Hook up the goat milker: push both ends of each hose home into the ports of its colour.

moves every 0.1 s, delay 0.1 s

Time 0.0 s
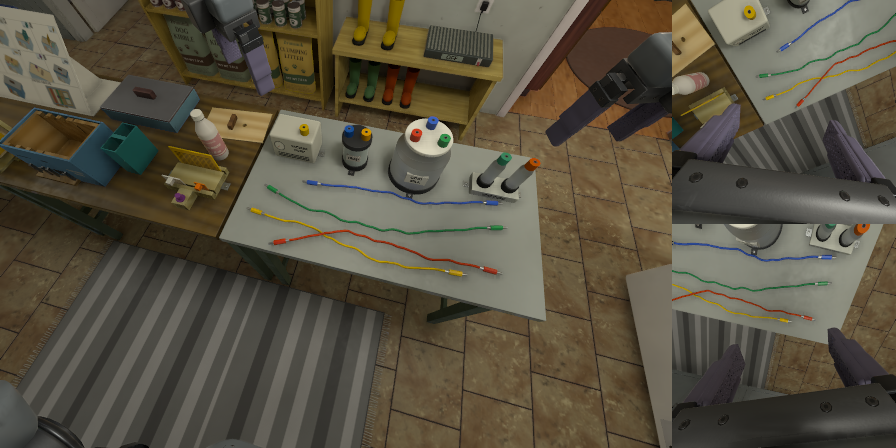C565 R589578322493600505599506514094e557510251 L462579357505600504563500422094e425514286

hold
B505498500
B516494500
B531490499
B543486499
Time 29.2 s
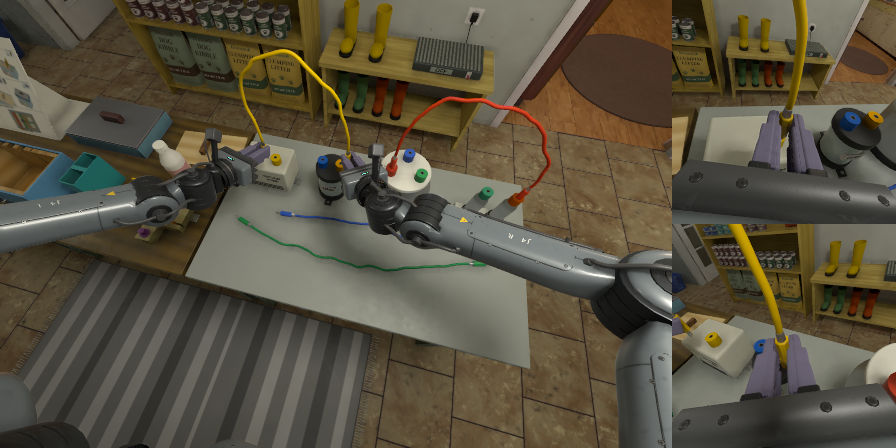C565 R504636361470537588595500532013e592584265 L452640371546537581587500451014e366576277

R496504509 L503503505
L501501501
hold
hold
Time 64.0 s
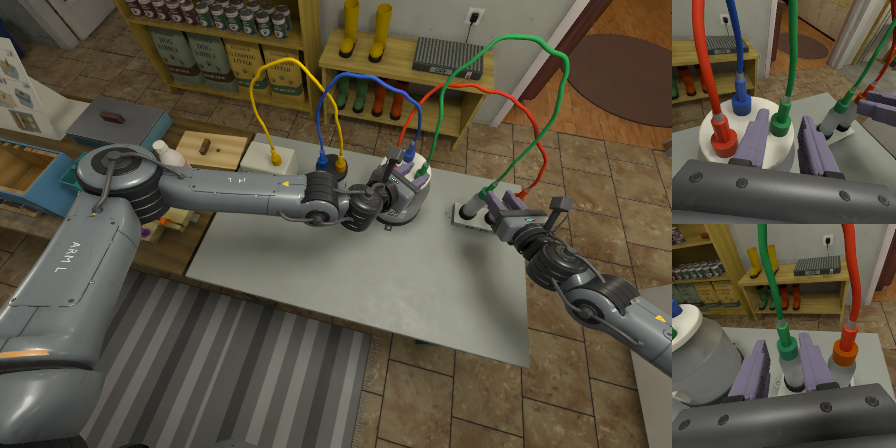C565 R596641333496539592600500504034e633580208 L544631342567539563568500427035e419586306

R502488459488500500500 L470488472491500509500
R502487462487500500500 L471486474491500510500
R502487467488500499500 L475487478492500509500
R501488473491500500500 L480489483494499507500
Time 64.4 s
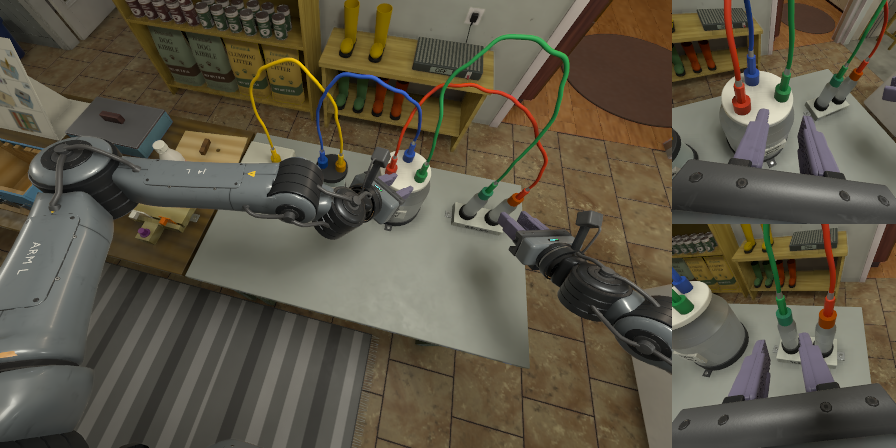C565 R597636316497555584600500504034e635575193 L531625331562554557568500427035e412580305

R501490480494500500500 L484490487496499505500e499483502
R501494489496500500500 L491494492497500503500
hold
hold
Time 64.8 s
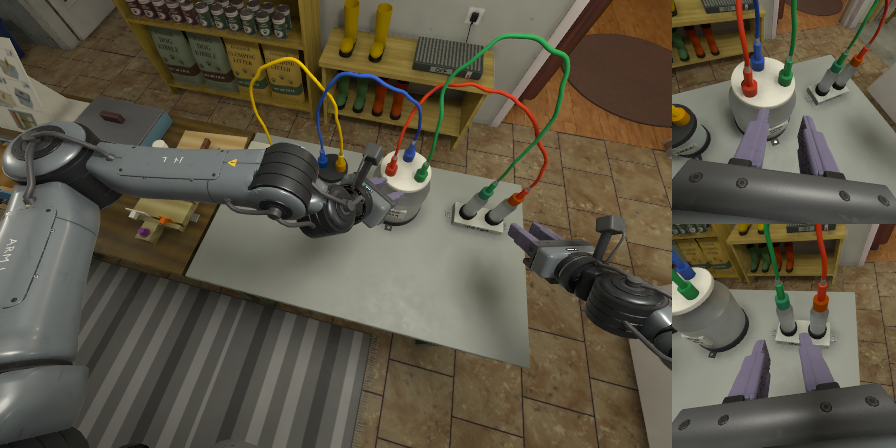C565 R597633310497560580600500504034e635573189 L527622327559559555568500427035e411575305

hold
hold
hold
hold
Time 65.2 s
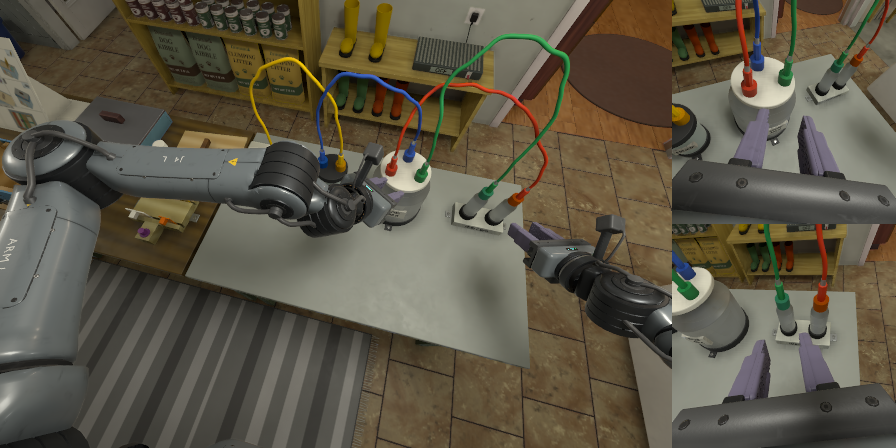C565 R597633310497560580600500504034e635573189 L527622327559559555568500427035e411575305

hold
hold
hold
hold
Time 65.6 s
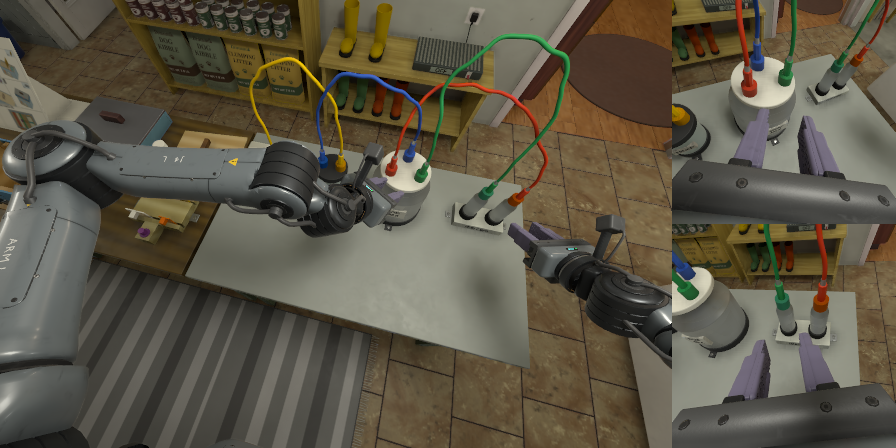C565 R597633310497560580600500504034e635573189 L527622327559559555568500427035e411575305

done
